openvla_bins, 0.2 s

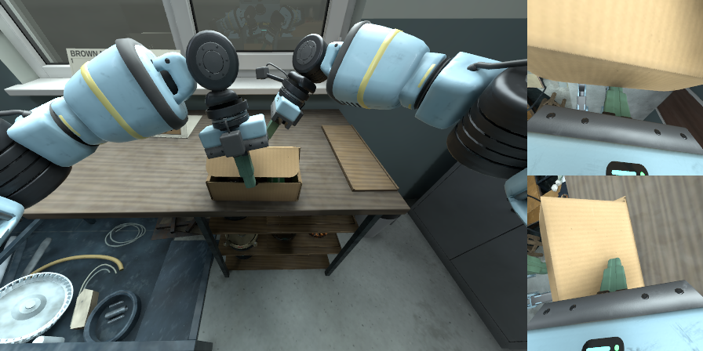R 0 -94 471, -51 69 51, 2 -59 81, 0. L -29 11 363, 22 84 50, 98 -18 -12, 0. Base. Head 0 45. Camera 1148, 0 -71 -71

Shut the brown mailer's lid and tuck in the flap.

128 128 128 128 128 128 0 128 128 147 163 130 128 1 128 128 128 128 128
